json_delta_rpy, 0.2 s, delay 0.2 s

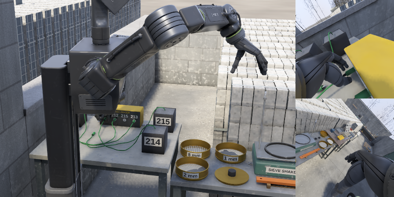R 560 -97 537, 0 0 -100, 100 0 0, 81, tips 13 -10 103, 18 89 104, 3 90 105, -11 90 102, -24 88 86. L -43 649 47, 4 28 -96, 99 -16 0, 25, tips 11 -21 105, 20 -58 105, 5 -58 105, -9 -34 53, -18 -33 47. Base. Camera 264 -1375 867, -3 95 -32, 100 3 1

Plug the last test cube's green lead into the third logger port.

{"left": {"position": {"x": -10.0, "y": -32.4, "z": 9.7}, "rotation": {"roll": -4.4, "pitch": 0.6, "yaw": -0.3}, "grip": 0.30}}
